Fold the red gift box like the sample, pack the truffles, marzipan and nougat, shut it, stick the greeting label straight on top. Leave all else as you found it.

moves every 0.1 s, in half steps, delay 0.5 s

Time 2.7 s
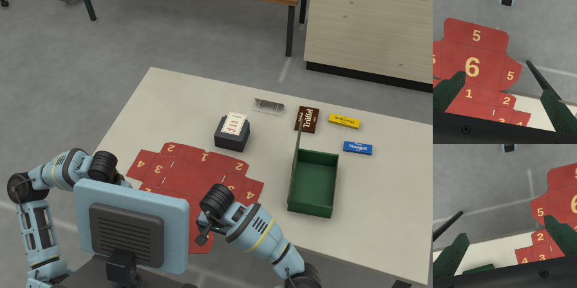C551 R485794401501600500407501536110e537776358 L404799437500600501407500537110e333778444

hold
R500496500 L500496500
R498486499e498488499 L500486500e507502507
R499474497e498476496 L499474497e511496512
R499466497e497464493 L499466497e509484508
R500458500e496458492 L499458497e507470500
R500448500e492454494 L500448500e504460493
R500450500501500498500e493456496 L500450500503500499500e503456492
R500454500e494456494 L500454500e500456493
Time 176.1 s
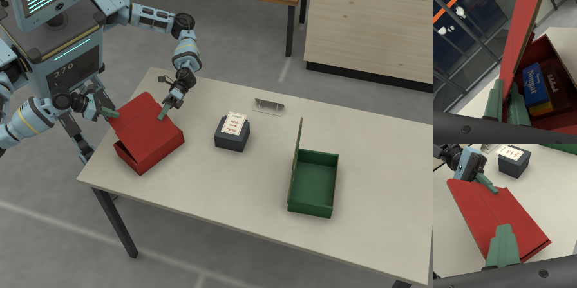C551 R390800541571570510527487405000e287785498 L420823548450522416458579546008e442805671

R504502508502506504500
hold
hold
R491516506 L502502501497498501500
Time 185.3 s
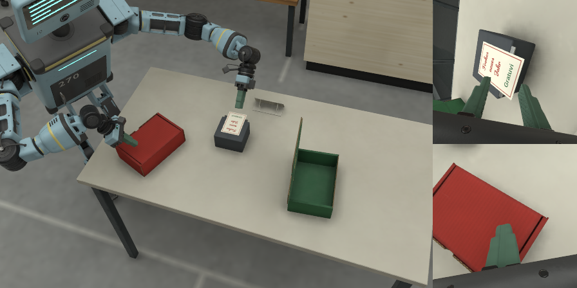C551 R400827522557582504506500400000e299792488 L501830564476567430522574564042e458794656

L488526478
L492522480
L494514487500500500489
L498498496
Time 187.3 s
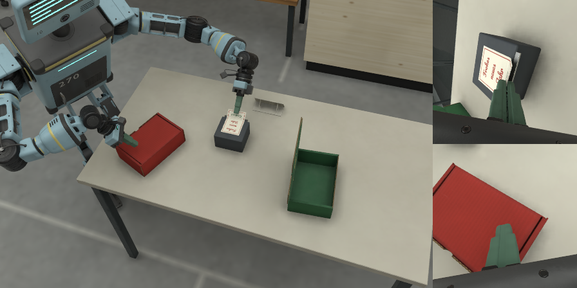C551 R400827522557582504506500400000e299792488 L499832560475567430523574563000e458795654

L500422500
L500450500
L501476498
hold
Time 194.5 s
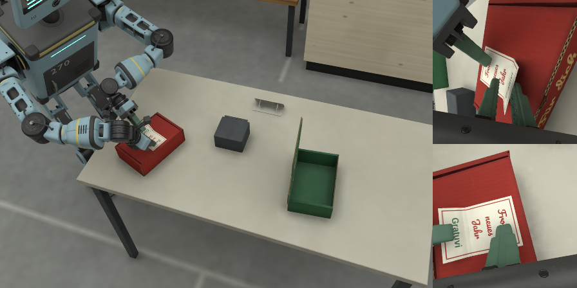C551 R415837530536585539574500432000e318791517 L403831542555567450451575545018e424791628

R467482531 L575466579514500514500
R457492536 L577466580514500514500
R460502536 L575468579513498516500
R475514524 L561474564513498513500
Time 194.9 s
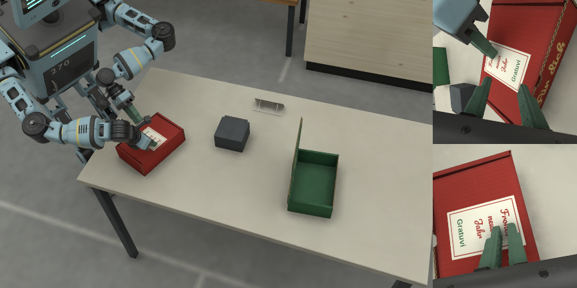C551 R414837531535585539574501432025e318791516 L403823552552570452448571548050e430783637

R488522511 L544482546509500508500
R495522504 L524490521504500505500
R499518502 L508496506
hold
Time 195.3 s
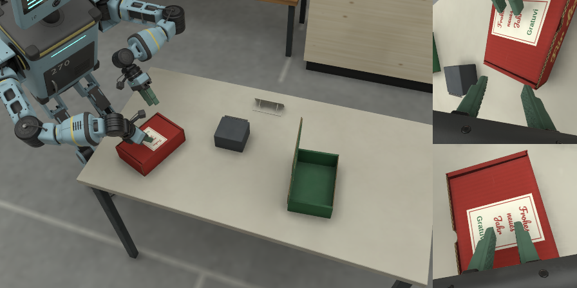C551 R408834536536585539574500432028e312792513 L418816567545579458442561554050e437778653

R500514500
R500514500497500498500
R500514500491500492500
hold
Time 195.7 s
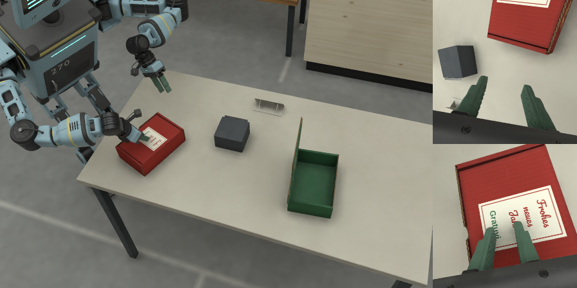C551 R405837540536585539574500432028e308794511 L428812577538585463438553557050e440775666

hold
R500514500499500502500
hold
hold
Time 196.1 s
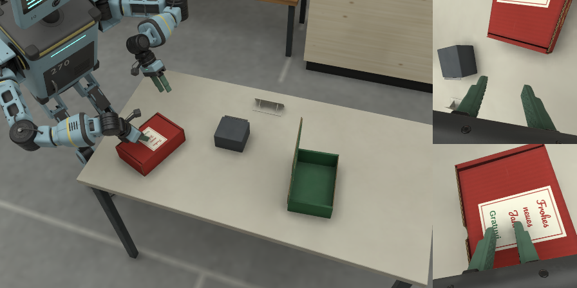C551 R404837540539584537573496432028e306794511 L428812577539585464438553557050e440775666

hold
L501502498
L502502497
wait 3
R497500498501500503500
R489482491501500506532
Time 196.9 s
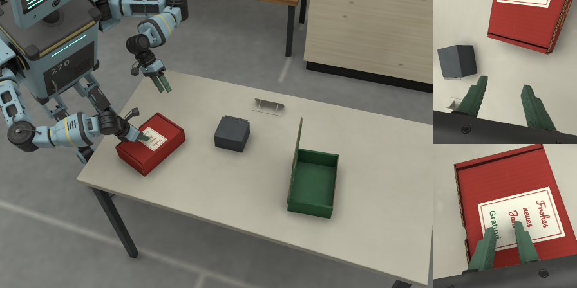C551 R404837540540584536573494432028e306794510 L428812577539585464438553557050e440776666

R475450476504500505500
R458428465506500506500
R441430456
R430440451
R426448446
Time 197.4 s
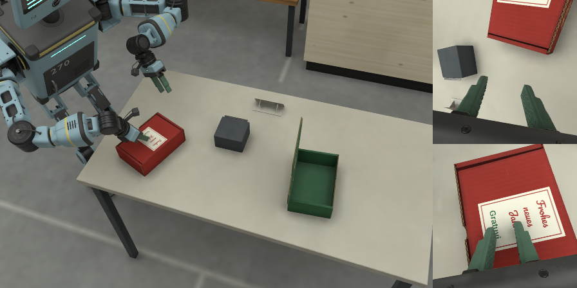C551 R404837540539584536573495432028e306794510 L428812577539585464438553557050e440776666

R424448445
R425448447502498501500
R428450450
R446464462e451478491
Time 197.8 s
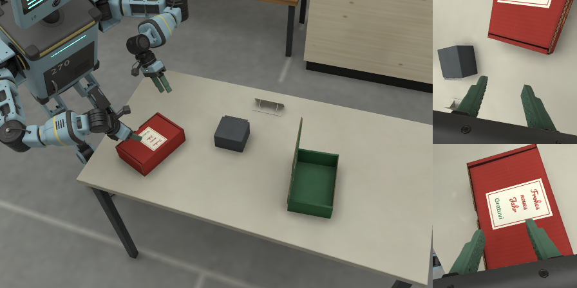C551 R396825533536585538573499432060e299788506 L428812577539585464438553557050e440775666

R468478476
R485492490
hold
R500500500
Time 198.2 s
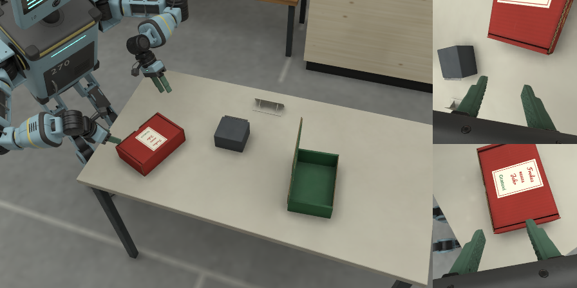C551 R377812520536585539574500432060e281783501 L428812577539585464438553557050e440776666

hold
hold
hold
hold
